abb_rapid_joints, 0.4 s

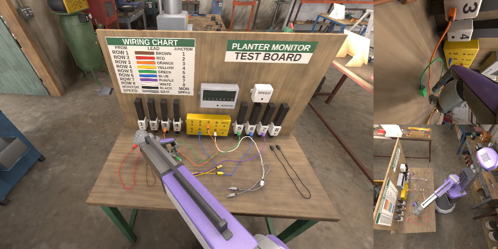R joints -24 77 216 -51 -103 53, 648 100 904, -54 -49 -68, 68 -73 -2, 0, tips 15 36 122, 16 59 122, 6 37 87, -9 31 78, -18 32 71. Torso joints 705. Base. Camera 38 156 1692, 72 -14 -67, -19 -98 0
MoveAbsJ [-23.6,77.4,216.2,-50.8,-103.1,53.3], vmax, fine, tool0;
g_MoveTo 0.0;
Set_thumb [14.9,36.4,121.7];
Set_index [16.4,58.6,121.6];
Set_middle [6.3,36.9,86.9];
Set_ring [-8.7,31.2,78.5];
Set_little [-18.1,31.9,70.7];
Set_torso [705.4];
Set_base [0.0,0.0,0.0];

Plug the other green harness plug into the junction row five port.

MoveAbsJ [-23.7,76.1,221.4,-51.9,-103.4,51.9], vmax, fine, tool0;
g_MoveTo 9.5;
Set_thumb [14.9,27.9,121.7];
Set_index [15.1,67.6,122.8];
Set_ring [-8.8,30.7,77.9];
Set_little [-18.3,32.4,70.8];
Set_base [0.0,0.1,0.0];
